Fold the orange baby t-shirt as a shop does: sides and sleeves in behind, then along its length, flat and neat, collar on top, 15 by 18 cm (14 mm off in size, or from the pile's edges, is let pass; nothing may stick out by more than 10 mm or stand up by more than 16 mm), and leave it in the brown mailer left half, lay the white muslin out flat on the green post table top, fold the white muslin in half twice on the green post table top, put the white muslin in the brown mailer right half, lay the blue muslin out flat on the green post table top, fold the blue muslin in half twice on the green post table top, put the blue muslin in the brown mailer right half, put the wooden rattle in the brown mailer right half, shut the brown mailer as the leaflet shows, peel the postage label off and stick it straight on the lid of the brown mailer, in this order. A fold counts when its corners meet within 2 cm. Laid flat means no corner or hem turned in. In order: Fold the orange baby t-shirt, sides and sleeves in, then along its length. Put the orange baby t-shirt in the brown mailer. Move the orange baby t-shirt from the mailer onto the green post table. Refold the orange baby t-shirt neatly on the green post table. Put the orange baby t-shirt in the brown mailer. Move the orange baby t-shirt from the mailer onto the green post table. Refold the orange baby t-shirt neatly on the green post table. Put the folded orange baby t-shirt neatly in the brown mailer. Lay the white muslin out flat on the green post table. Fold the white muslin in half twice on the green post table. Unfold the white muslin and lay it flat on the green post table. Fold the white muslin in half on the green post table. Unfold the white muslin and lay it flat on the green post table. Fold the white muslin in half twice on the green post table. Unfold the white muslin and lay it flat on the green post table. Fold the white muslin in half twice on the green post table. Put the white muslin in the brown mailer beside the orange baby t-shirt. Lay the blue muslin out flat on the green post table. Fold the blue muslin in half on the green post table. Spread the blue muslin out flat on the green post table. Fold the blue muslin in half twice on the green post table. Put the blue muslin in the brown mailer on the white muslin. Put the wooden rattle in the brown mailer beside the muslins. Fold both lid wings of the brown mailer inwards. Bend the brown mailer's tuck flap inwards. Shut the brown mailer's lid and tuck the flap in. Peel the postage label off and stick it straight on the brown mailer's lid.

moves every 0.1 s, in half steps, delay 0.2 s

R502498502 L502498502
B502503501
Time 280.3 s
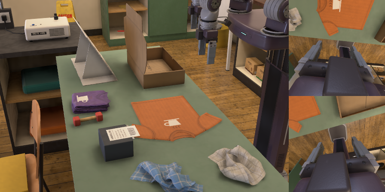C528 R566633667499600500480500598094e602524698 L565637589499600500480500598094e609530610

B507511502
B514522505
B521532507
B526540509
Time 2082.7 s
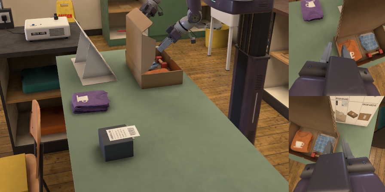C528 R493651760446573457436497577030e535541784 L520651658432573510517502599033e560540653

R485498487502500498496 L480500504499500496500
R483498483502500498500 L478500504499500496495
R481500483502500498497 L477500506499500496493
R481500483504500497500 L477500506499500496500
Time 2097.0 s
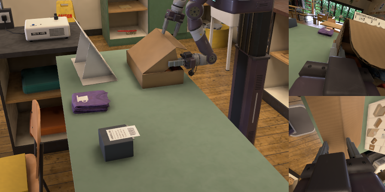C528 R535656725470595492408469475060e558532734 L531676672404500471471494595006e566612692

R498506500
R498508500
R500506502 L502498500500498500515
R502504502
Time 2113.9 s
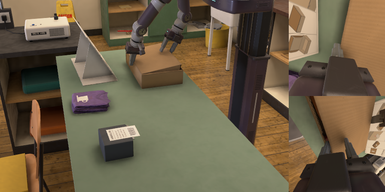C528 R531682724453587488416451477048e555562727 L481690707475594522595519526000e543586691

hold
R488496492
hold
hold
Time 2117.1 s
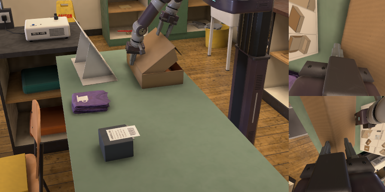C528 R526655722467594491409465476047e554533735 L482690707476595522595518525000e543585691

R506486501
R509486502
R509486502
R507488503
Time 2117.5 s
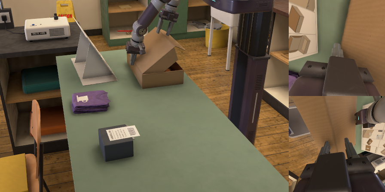C528 R527652722469595491408468476050e555530736 L482690707476595522595518525000e543585691

hold
hold
hold
R509486506502500498504 L499490496
R519474515502500498507 L496476491503500504500
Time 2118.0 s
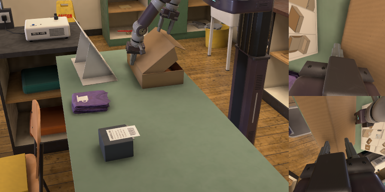C528 R528651722469595491408468476050e556528737 L482690707477595522595518525000e543585691

R524478520501500496500 L496462480503500506500
R526488520503500495511 L502456469503500506500
R528494517 L508454456503502504500
R527498515502500498513 L512454443503502504500
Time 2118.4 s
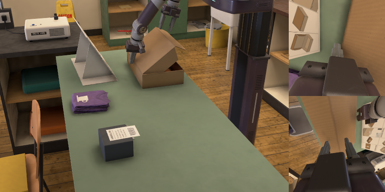C528 R531647726472596492408471475050e558524739 L481685704474594524595520526000e542577688

R525498516501500496500 L514458436505502505500
R525498516 L518464434505500503500
R525500516501500496500 L522468435507494503500
R525502514501500496505 L525470436509488504510
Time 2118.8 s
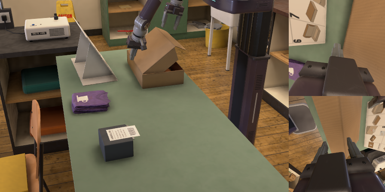C528 R537647729474596493407473475064e560522740 L484676691471592527594522525000e543567678

R523502514 L529472436511482504507
R523502514500500498500 L536476434511480502500
R523504514501500496500 L542478433511480502500
R523506514501500496505 L545478437513478504504
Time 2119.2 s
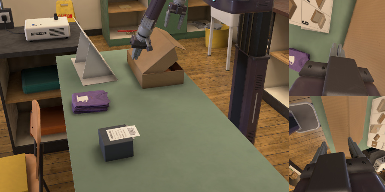C528 R541647732476597494406475475069e562522741 L489669676465589530590523537004e547560666

R523508514 L548482444513478504500
R521508514502500498500 L548486450511480504503
R519506513 L547490461513480504500
R517506513499500496504 L547492471513478506503
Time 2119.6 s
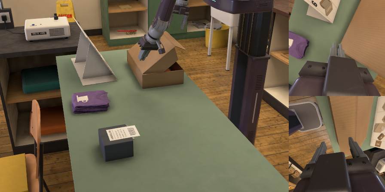C528 R546649735478597494406478475074e563524741 L499665662458585532582521553008e554555655

R517508513 L549496479516476507500
R514510512502500498500 L552498484516474509500
R514510512 L557498487516474509500
R514510512502500498503e503510506 L561498487516474511504e519504482
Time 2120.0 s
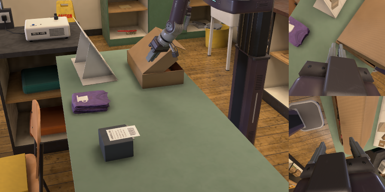C528 R550651737480598495405480475078e563525742 L510664655448579533570518569011e562555648

R514510510e503512506 L563498490518474511500
R512512510500500498500 L563498490518476511500
R512514510 L562500492516476511500
R512514510500500498504 L560500497516474511504
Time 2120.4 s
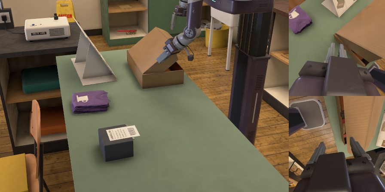C528 R552654739482598496405482475081e563528742 L523664652435570530553513584015e570557640

R512514512 L557500499518474511500
R510514510502500498500 L555502502518476511500
R510516510 L549502503515476513500
R512516510500500498503 L544504506509476517503
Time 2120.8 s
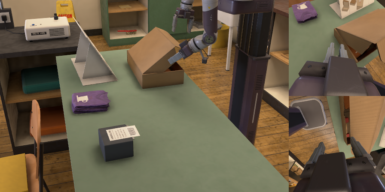C528 R555657741484599496405483474085e562531741 L536665650424560525535505594019e580562633

R512518512500500498500 L541510513506476519500
R512520512500500498500 L540518519504476522500
R512522512500500498500 L539522523502476524500
R512524512502500498503 L536524528501478524503
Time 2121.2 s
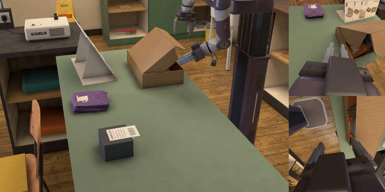C528 R557661743485599496405485474088e561536741 L546667652413548514517501599022e590575630

R510524510502500498500 L526524532502478522500
R508526511500500498500 L518522533502476522500
R504526511500500498500 L507520539500478522500
R500524510500500498500 L498516543500482520500e460566591
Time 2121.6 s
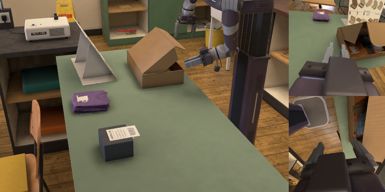C528 R559667744487599497404487474091e559542740 L553673657405531499499501600025e597594635

R500522508 L490512545497486517500
R501518508500500498500 L488508545496490513500
R501516508 L489504541496492513500e444522645
R501514506500500498500 L490502534496494513500e480510652
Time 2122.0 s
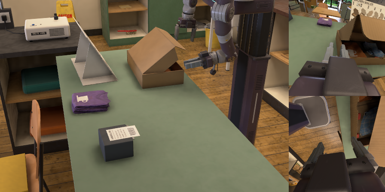C528 R559673746489599497404488474091e557548740 L551676666402517487487500599025e584607657

R501510504 L493498526498494511500e495506623
L496496513e496502566
Le496498523
R502498498 L500500498
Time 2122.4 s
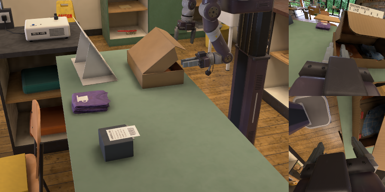C528 R559676747490599497404489474091e555550740 L549677674402508484484500599025e582609681

hold
hold
hold
L499498504
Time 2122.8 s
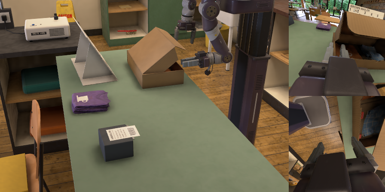C528 R559675747490599497404489474091e555550740 L549677673402509483483500599025e582609681

hold
hold
hold
L496498499500498502500
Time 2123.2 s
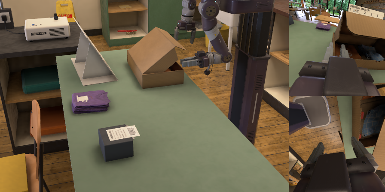C528 R559675747490599497404489474091e555550740 L548677674402509483483500599025e582608682

L487496498
L479496498498496502500
L475496497498496502500
L471494497499494504500
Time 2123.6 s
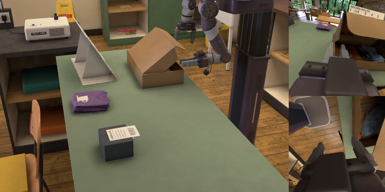C528 R559675747490599497404489474091e555550740 L546677673402508482482500598025e580608684

L469494496499494504500e499494516
L467498496498496502500e505494505
L468498494498496502500e500496500
L472498493e500498498
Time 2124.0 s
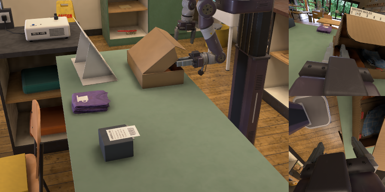C528 R559675747490599497404489474091e555550740 L539676673403504478478500598025e580607686

L475498495498498500500e497498496
L479498496498498500500e496500499
L485498497e496500499
L494498499e498500500
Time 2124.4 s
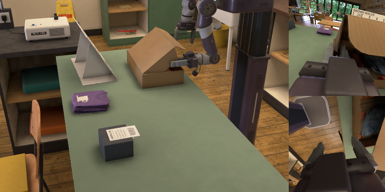C528 R559675747490599497404489474091e555550740 L532676671403503476476501597025e579607686

hold
hold
L502498502500500500496
hold
hold
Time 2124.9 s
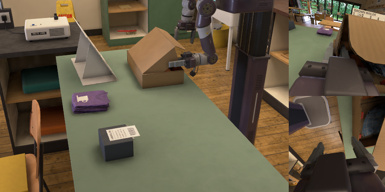C528 R559675747490599497404489474091e555550740 L531676671403503475475501597025e579606686

L500498500500500502496
hold
L502498502500500500496
hold
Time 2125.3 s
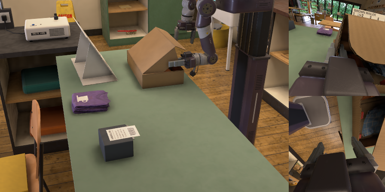C528 R559675747490599497404489474091e555550740 L531676671403502475475501597017e579607686

L502498502500500500497
hold
L502498502500500500497
hold
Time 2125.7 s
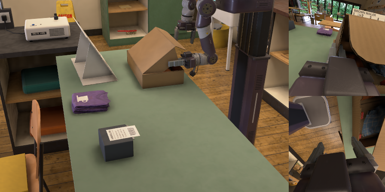C528 R559675747490599497404489474091e555550740 L531676671403503475475501597010e579607686

hold
hold
L502496500500500498497
L500494500501500496500
L498490500503498495500
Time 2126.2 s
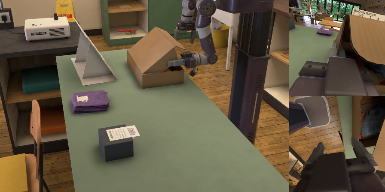C528 R559675747490599497404489474091e555550740 L531676671403503475475501597006e579606686

L498490500503498493500
L496488501502498491500
L498486500502498491500
L496486499502500491500
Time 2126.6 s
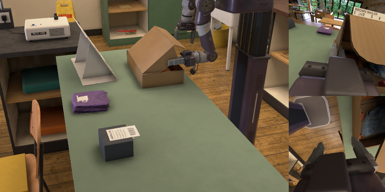C528 R559675747490599497404489474091e555550740 L530674671404508475475500597006e577601686

L496486499502500491500
L496488499502498491500
L498488498503498493500
L498490500501500496500e484484499
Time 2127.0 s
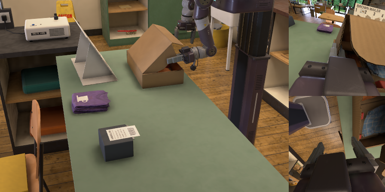C528 R559675747490599497404489474091e555550740 L529671671405517475475500597006e574593686

R502500500 L498492500500500498500
R498506500502500500500 L498494500500500500500
R494512499502500498500
R491516498 L502498500
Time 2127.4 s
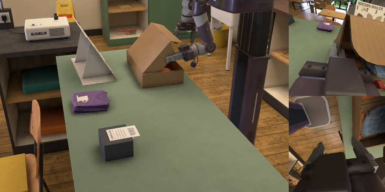C528 R559676747490599497404489474091e555551740 L528670671405521475475500597006e572590686

R489522498500500498500
R487524496501500496500
R483524497501500496500
R478522494501500496500
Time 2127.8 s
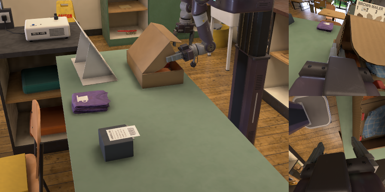C528 R556681746492600498404492474091e552555741 L528670671405521475475500597006e572591685

R474518493501500496500
R474510493501500496500
R477504494
R481502495
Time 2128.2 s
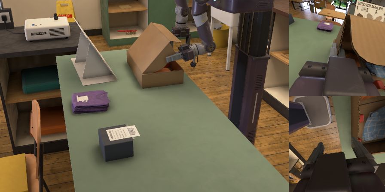C528 R551685745496600499404496474091e548559742 L528670671405521475475500597006e572591685

R485500497500500500500
hold
hold
hold
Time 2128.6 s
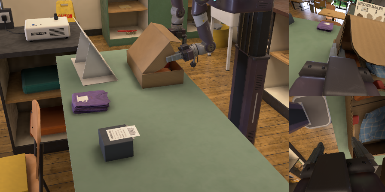C528 R546686743497600499404497474091e546559743 L528670671405521475475500597006e572591685

hold
hold
L502496500
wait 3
R500500500
R496504499500500498500
R496506499
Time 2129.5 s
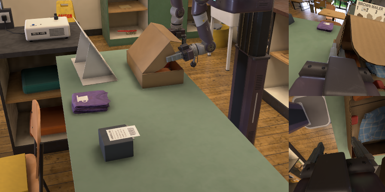C528 R547686743497600499404497474091e546559743 L528670670405521475475500597006e572590685

R496508499 L502498500
R498508500
R502510502502500500500
R502510502
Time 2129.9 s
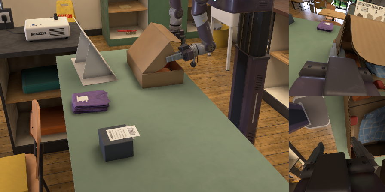C528 R545688743498600499404498474091e546561743 L528670670405521475475500597006e572591685

R502508500
R502510500
R502510500
R502508500
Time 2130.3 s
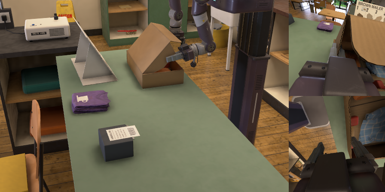C528 R545690743498600500404498474091e545564742 L528670670405521475475500597006e572591685

R502508502
R502510502
R500510500
R500510500
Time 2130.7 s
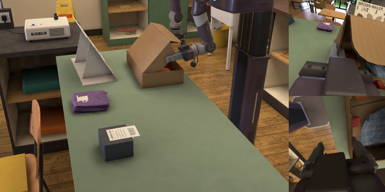C528 R546693743498600500404498474091e545566742 L528670670405521475475500597006e572591685

R502510502
R502512502
R502510502
R502510502
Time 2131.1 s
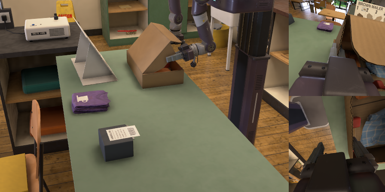C528 R545695743498600500404498474092e545569742 L528670670405521475475500597006e572591685

R502510502
R502510502
R502510502
R502510500
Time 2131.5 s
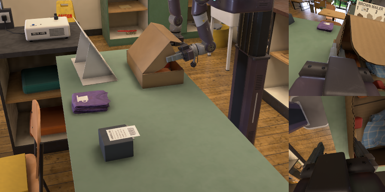C528 R545698743498600500404498474092e545571742 L528670670405521475475500597006e572590685

R502510500
R502508502
R502508502
R502510502
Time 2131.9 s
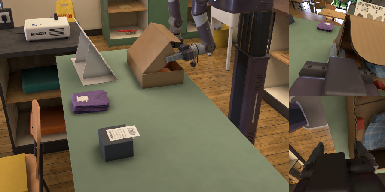C528 R545700743498600500404498474092e545573742 L528670670405521475475500597006e572590685

R502498502500500500503 L502498502500500500500
hold
hold
hold
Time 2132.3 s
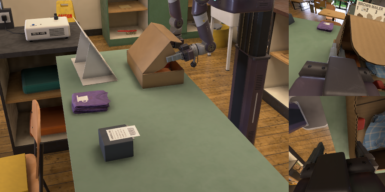C528 R545700743497600500404497474094e545573742 L528670670405521475475500597006e572590685

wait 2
R500500500
R498502498
R494502499498500502500
R492504500499500504500
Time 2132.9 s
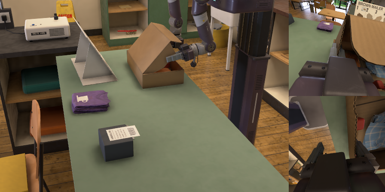C528 R545700743498600500404498474094e545573742 L528670670405521475475500597006e572590685

R494502499
R494502499500500502500
R494504499
R494504499498500500500
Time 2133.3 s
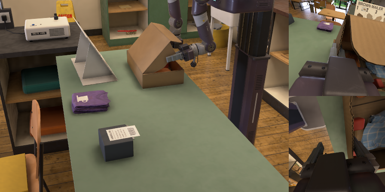C528 R543701742494600499404494474094e545574742 L528670670405521475475500597006e572590685

R502498502500500500500
R509500504
hold
hold
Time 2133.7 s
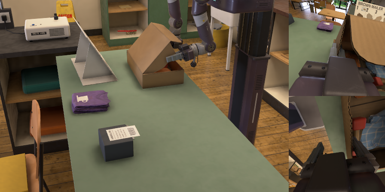C528 R543701743494600499404494474094e545574742 L528670670405521475475500597006e572590685

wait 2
R500498500
R498498498
R496498499
hold
